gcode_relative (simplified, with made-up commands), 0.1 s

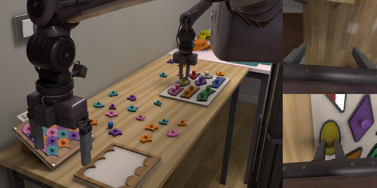R 187 -565 42, 0 0 -100, -96 29 0, 19. L 464 408 235, 0 0 -100, -93 36 0, 110. Base. Camera 251 950 609, 9 -91 -40, -99 -10 1

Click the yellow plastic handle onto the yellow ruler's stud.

T1 G91 G1 X0.1 Y0.3 Z-3.5 A0.0 B0.0 C0.0 S0.0
T2 G91 G1 X-0.3 Y0.3 Z0.0
